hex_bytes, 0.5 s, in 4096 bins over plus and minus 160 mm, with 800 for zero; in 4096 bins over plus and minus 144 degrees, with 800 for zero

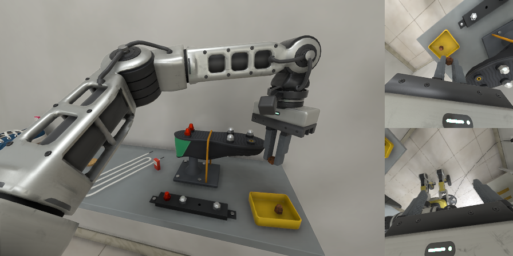R 371 12 -41, 0 100 0, 81 0 -59, 110. L 184 193 321, 0 100 0, -51 0 86, 16. Base. Head 36 21. Camera 355, 0 36 93, 100 0 0

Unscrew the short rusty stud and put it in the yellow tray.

80080080080080080000082278FB797FC8019E5FFA800800800800800
